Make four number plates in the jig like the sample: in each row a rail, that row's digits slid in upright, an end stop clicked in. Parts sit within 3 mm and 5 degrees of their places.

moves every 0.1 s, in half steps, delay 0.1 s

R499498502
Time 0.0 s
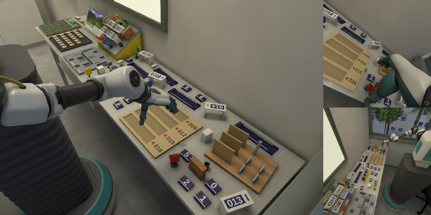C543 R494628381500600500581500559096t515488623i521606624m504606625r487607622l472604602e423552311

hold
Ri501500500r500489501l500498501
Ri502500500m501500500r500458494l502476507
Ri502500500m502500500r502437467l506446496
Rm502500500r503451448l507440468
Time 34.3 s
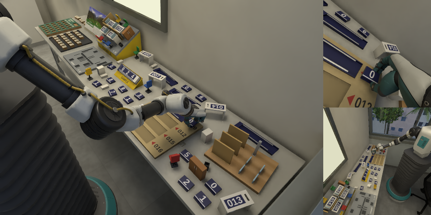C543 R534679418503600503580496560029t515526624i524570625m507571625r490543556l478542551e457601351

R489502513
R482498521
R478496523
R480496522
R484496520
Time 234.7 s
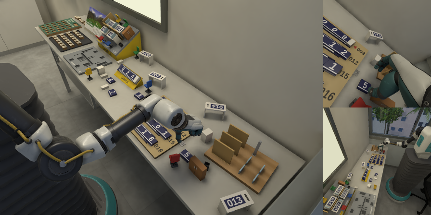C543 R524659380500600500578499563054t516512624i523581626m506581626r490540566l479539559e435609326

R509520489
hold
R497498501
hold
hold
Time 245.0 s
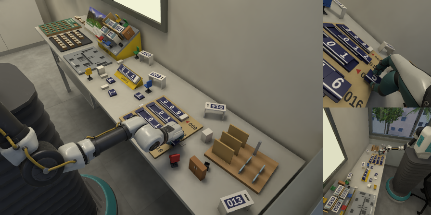C543 R510677394518596522564471571024t515526624i523562625m507567626r490542559l479541553e419617327

R500498500500498500500t501514497i500496499m499491497r500501498
R503506499499496502500t501516496i500496499m500488496r500501498l500501498
R504514500499492502500t501515496r500501498
R502512504t501511497i500501500m500489496l500500499
R497510505t500507498i500503501m500490496
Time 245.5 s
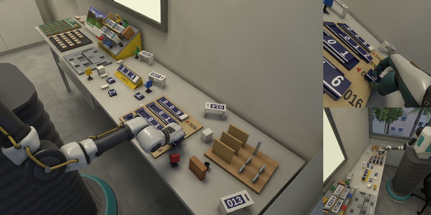C543 R510679394517596522562472574019t515529624i523557623m507569627r490543557l478542552e421616328

R488506514t500504499i500504501m499491497
R478504522t500503499m500492497r500499501l501500501
R474504529t500501500i501505502r500499502l501499502
R473504531r500499503
R474504529t501506499i500501501m499491497
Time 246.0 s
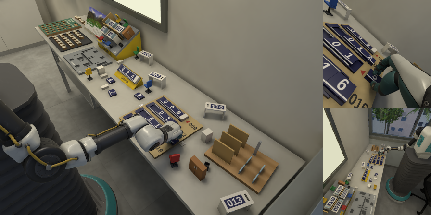C543 R508680398517596523561472574021t515528624i523559624m507569627r490542557l478541552e419617331

R475506527i500499500r500500499
R480506523t501506499l500501499
R483506518t501504499i500500499m500492497
R489506512i500501500m501493497
Rt502503499r500500501l500499501
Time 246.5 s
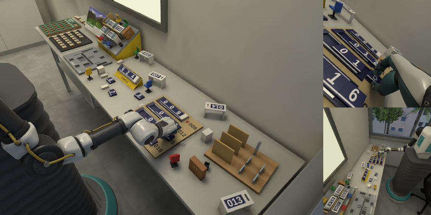C543 R504680403517596522561472574022t513527624i523560624m506568627r490542558l478541552e415619335

Rt503507499i500499500m500491497
Rt504513497i500497499m500489496
R493504505t505520494i499494498m499486494r500500499l501501499
R496500502r499501498
R503496495500500500500t505519495l500501498
R524496463502498497500t504518496m500486495r500501498
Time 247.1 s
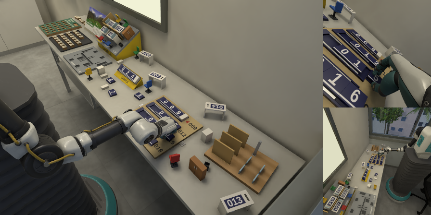C543 R503680403517596522561472574020t513528623i523557623m506568627r490542558l479541552e415619335

R540496435505498496500t502515496i500500501m500486495
R531488446t501511497i501502501m500488495
R511480481501500498500t501506498i501504501m500489496
R499482502t500504499i501505501m500490496
Rt500502499i500505501m500492497r500500501l501500501
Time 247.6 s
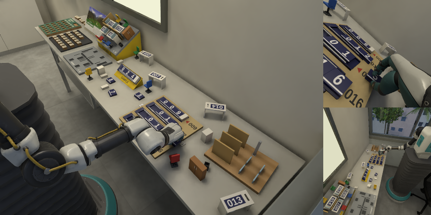C543 R510678394518595524560470574019t515529624i523556623m506569627r490543556l478542551e420616327

R496496502t500502499i500503501r500499502l501499502
Rr500499503
R497498501t501508498i500499500m500492497l500499502
R486498513499502502500t501515496i500495498m500490496l500500501
R474500524498504503500t502521494i499492497m500486494r500500499l500501499
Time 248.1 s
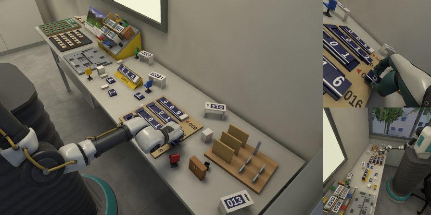C543 R509677394519595524560469574023t515527624i523561625m506567626r490542559l479541553e420616326

R472504528499504502500t502521494r499501498
R477506524499504502500l500501498
R485508514t501517495i500500501m499485494r500501498
R495504504t501512496i500503501m499486495
Rt500508498i501505502m499488496
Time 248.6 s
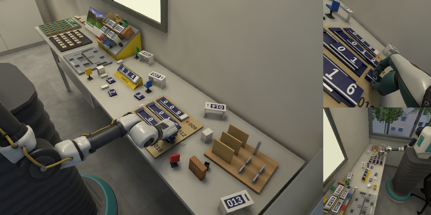C543 R504679399517596523563472572017t516530624i522554622m507570627r490543557l478542552e415619331

R500498500t500505499i501506502m500490497
Rt500503500i501505502m500491497
Rt500502499m500492497r500499501l501499501
Rt500501500i500503501m500493498r500499502l501499502
Rm500494498r500499503l501499503
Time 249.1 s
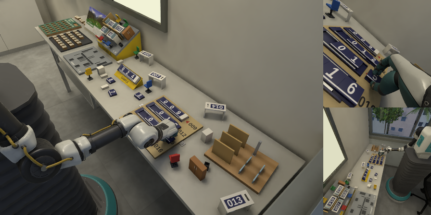C543 R504679399517596523563471572021t516528624i523560625m506568627r490543557l478542551e415619331

Rt499501500r500499503l500499503
R496500502r500499503
Rl500499502
Rt500501500m500496498r500499502
Rt500502500m500495498
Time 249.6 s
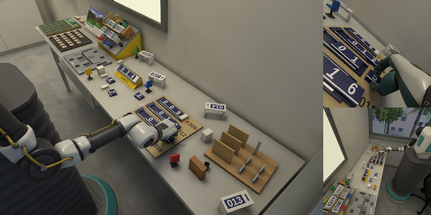C543 R504679399517596523563471572023t515527624i523562625m506567627r490541561l478540555e415619331

Rt500503499
R499498502t500502499i500501500m500496498
Rt500497500i501507501m500501499r500500502l501500502
R499496502t500492500i501512500m500507498l500500502
R499494502t500491500i500513500m500509499r500500502l500500502
R498492499t500491501r500500502l500500502
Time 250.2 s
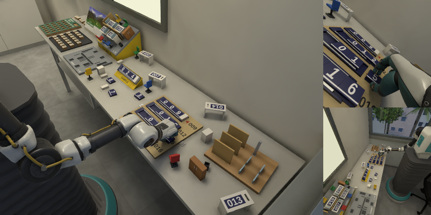C543 R504679400517596523563472572030t515524624i524569626m507569625r490540564l479539558e415619331

R498490499t500493500
R499488502499502502500t500495500i500501500
R502486501498504503500t500499500
R503484502494506506500t500502500
R504482500491508508500
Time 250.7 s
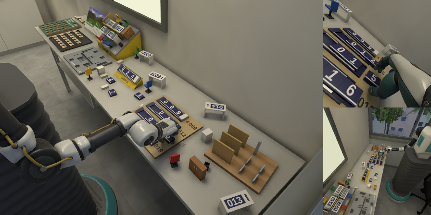C543 R504677399516596522564473572048t515514624i523577625m507576625r490540566l479539560e415619331

R506484501488510509500
R507486500487510511500
R505490499486512513500
R508490498487512511500
R505492499487510511500
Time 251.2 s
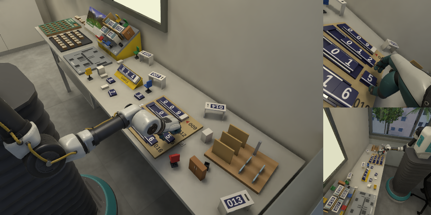C543 R506674399508599510572487568045t515516624i523577625m507576625r490540566l479539560e417618335

R505492499488510509500
R504496500491508508500
R502496501494506506500
R500496500
hold
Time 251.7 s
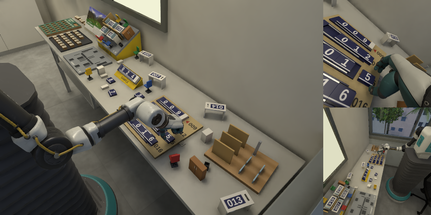C543 R507674398501600501578499562045t515516624i523577625m507576625r490540566l479539560e420618341

hold
hold
R499508502
R499518502499498502500
R497526501
R497526501
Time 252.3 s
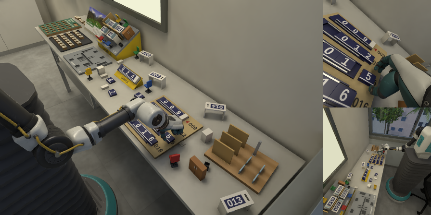C543 R507676398500600500578500562045t515516624i523577625m507576625r490540566l479539560e421618342

R497522501
R498514499
R498506499
R497500501
hold
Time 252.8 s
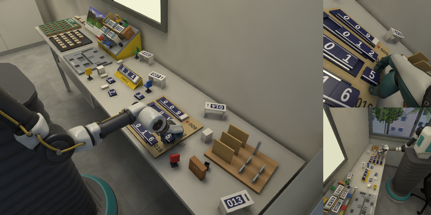C543 R507681398500600500578500563045t515517624i523577625m507576625r490540566l479539560e421618343

hold
Rt500512500i500488500m500489500
hold
Rt500501500i500498500m500499500
Rt501506498i500499499m500499499r500500499l500500499
Rt501508498r500500497l500500498
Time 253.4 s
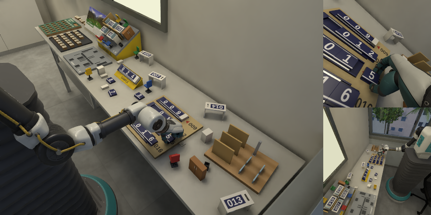C543 R507681398500600500578500563033t515522625i524569626m507569625r490540566l479539560e421618343

Rt500509498i500496499m500496499l501500497
Rt500509499r500500497
Rt500510498i499496499m499495499l500501498
Rt501511498i499495499r499501498
R497500501t501512498m499494499l500501498
R496498502501502503500t501513497i500495499m500494499r500501498
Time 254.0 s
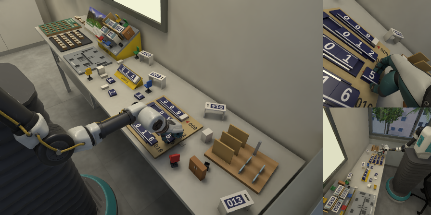C543 R507681398500600500578500563031t515524624i523569625m506570625r490541561l479540556e421618343

R493496508t501514497i500494499
R489498515t501515497i499493499m500493498r500501498l500500499
R482498522t501516496m500492497l500500499
R479498525t501518496i499491498m500491497l500500499
R480498523t502519495m500490497r500500499
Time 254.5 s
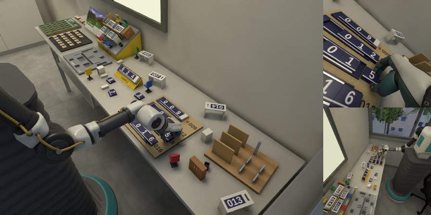C543 R505681400499600501579500562030t515524624i523569625m506570625r490542559l478541554e420618345

R483498520
R488498514t502521494i499490497m499488496r500501498l500501499
Rt502522494i498489497l500501498
Rt503523493m499487496
hold
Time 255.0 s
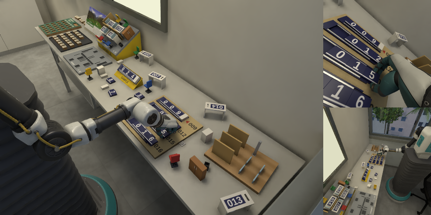C543 R502681405499600501579501562030t515525624i524568625m506570625r490543557l478541552e417619348

hold
Rt501512498i500494499m500494498
Rt500499500i501500500m500500499
R499498502500502500500t500498500i500502500m500502500
Rt500496500i499504500m500505500
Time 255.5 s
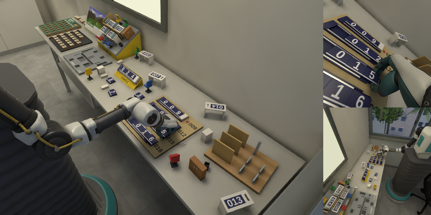C543 R502681405499600501579501562031t515524624i524569625m506570625r490543557l478542551e417619348

Rt500490500i499511500m500511501r500499502l500499501
Rt500489500i500511500m500510500r500498504l501497503
Rt500493500i501507500m500506500r500499503l501498505
Rr500497504
Rt501500500r500498504
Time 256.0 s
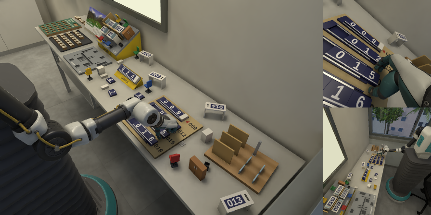C543 R502681405499600501579501561054t514512624i523581625m506581625r490541560l479539554e417619348

Rl500500502
R497484501r500500502
R496462500r500500502l500500502
R491442492
R481432484498502499500r500501501l501500502
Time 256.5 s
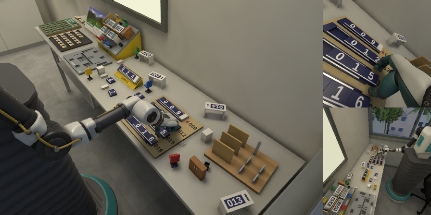C543 R502677405499600501579500561054t515512624i524581625m506581625r490539564l478539558e417619347

R472446477498504499500r500501501
R466476471498506499500
R470498476
R485502489
hold
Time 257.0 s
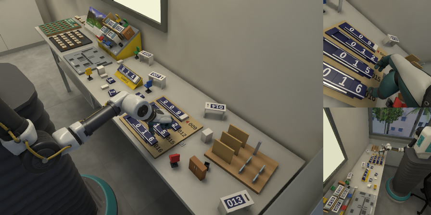C543 R495668399500600500581500559054t515512624i524581625m506581625r490540566l479539560e411621339

R499498502500500500500
R499498502
B500502500
B501507500
B502515500
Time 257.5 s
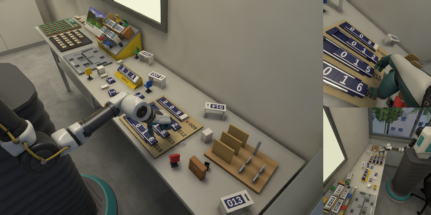C543 R495668399500600500581500559054t515512624i524581625m506581625r490540566l479539560e410621339

B503524500
B504533500
B505540500
B506547501
B507552501
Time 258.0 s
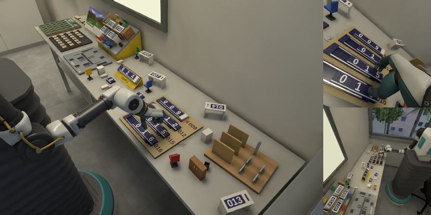C543 R486668410500600500581500559054t515512624i524581625m506581625r490540566l479539560e401621350

B508557500
B508562500
B508565501
B508567501
B509570500
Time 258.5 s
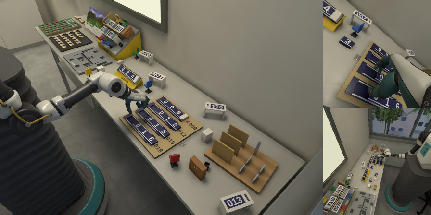C543 R467668436500600500581500559054t515512624i524581625m506581625r490540566l479539560e382621376

B509571500
B509570500
B509568501
B509566501
B508564500
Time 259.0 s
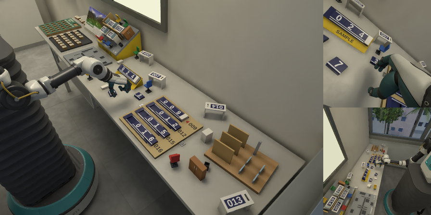C543 R444668466500600500581500559054t515512624i524581625m506581625r490540566l479539560e359621406

B507559500
B507553501
B506547501
B505541500
B504534500
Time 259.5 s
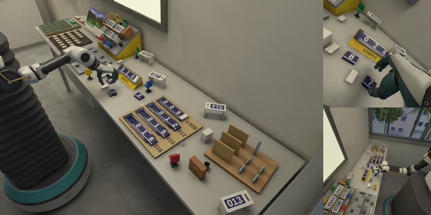C543 R424668492500600500581500559054t515512624i524581625m506581625r490540566l479539560e341621431

B503526500
B502518500
B502510500
hold
hold
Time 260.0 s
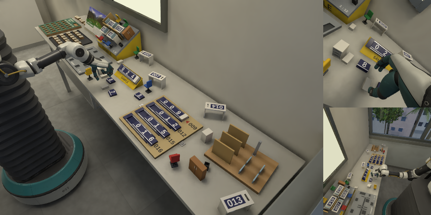C543 R416668502500600500581500559054t515512624i524581625m506581625r490540566l479539560e333621441

hold
hold
hold
hold
hold
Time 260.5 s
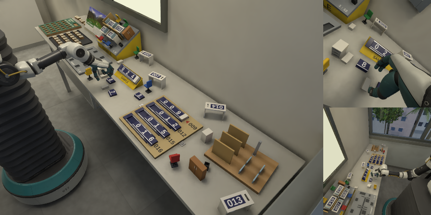C543 R417668501500600500581500559054t515512624i524581625m506581625r490540566l479539560e333621441

hold
hold
R496508491
R492518482
R493530484500502500500
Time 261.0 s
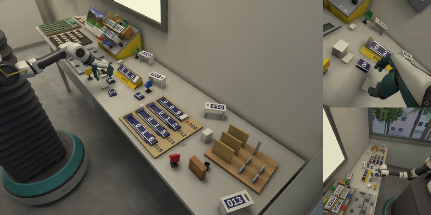C543 R417669501500600500581500559054t515512624i524581625m506581625r490540566l479539560e332621440

R497532494
R497520501
hold
R499498502
hold
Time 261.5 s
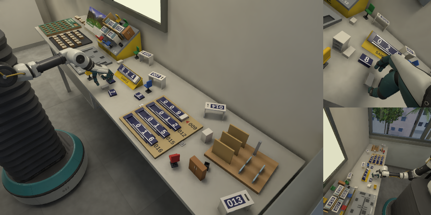C543 R416675499500600500581500558054t515512624i524581625m506581625r490540566l479539560e331621439

hold
R497506501
R497516501501502498500
R499524502
R499526502
R499522502
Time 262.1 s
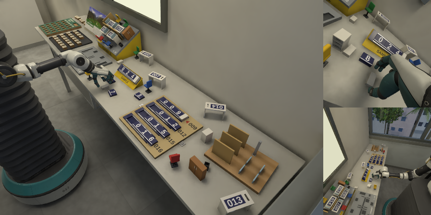C543 R416679499500600501582499558054t515512624i524581625m506581625r490540566l479539560e330621440

R499514502
R499504502
R497500501
hold
hold
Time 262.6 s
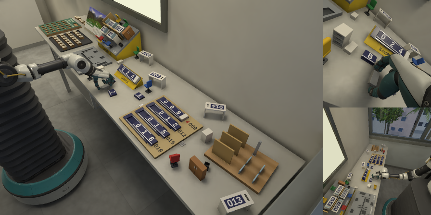C543 R416683499500600501582499558054t515512624i524581625m506581625r490540566l479539560e330621441

Rt500506500i500494500m500494500
Rt500512500i500488500m500488500
Rt500512500i500488500m500488500
Rt500505499i500498499m500498499
Rt502522494i499491497m500492496r500500498l500500498
Rt504540485i498482495m499483493r500500497l500500497
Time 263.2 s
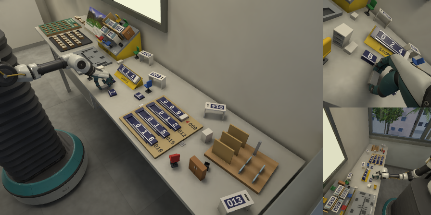C543 R416683499500600501582499558039t515519625i524572626m506573626r490540566l479539560e330621441

R499494502t505546479i497476493m499478491
R499476502t505544480r500500497l501500497
R503454502t505545479i497473492m499475490r500500497
R512432503r500500497l501501498
R526424504t505545479m500475490r500500497l500500498
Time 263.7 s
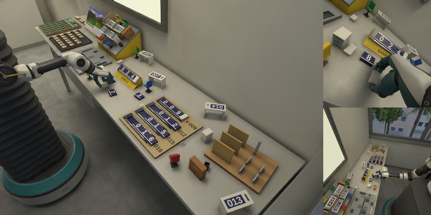C543 R416678499500600501582499558035t516523624i524573625m505573625r490540562l479539556e331621440

R548442505
R565468508t504542481i497476493m501478492r500501497l500500498
R560492508t503533487i497482494m500480492l500501498
R544506505t502526491i498485495m500483493
R521506503t503520494i499487496m499485494r499501499l500501499
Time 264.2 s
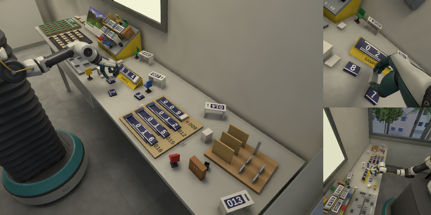C543 R429667500500600501582500558031t514526623i523571626m507574626r491541558l479540552e342618442

Rt503517495i499488497m499487495l500501499
Rt503520495m499484494r499501499
Rt504528491i498485496m499481493r500502499l500501499
Rt505535486i498481494m499478491
Rt505536485 B503494495
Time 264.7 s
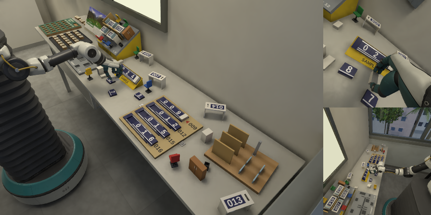C543 R432668500500600501582499558031t514525624i523570625m506572626r490542556l478542551e344617444

Rt505538485i499479494m499475490 B507484486
Rt505537485i499479493 B511473475
Rt505535486i498479493m499476489 B515462466
Rt505531489i498482495m499480492 B519453459
Rt504527492i498485496m499482493 B521447453
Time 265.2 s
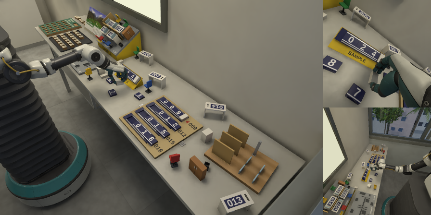C543 R443668486501600500585499552031t514525624i524569626m507572626r490543556l478542551e353617435

Rt504523493i498487496m499484493 B523442448
Rt503520495i498488497m499485495 B523440446
Rt503518496i499490497m499487495 B523440445
Rt503519495i499489497m500485494 B522442448
B521446452
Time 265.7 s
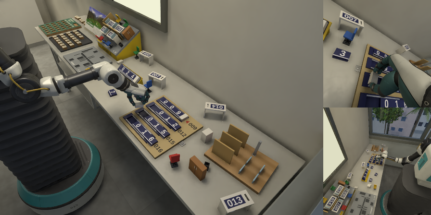C543 R473668439500600501594500535032t515524624i523569626m506572626r490543556l478542551e373617406

Rt503523494i499489497 B519453457
R495496503498500500500t503526492i499487496m499483493 B515462465
R495494505t503527492 B511472475
Ri498487496 B507483484
B503494494
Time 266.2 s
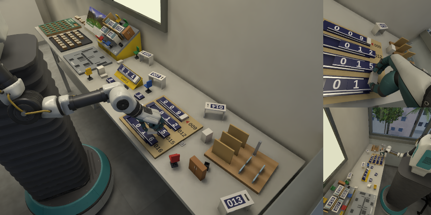C543 R488669400500600500598500520031t515524624i524569625m506571626r490543556l478542551e384617383

hold
hold
hold
hold
hold
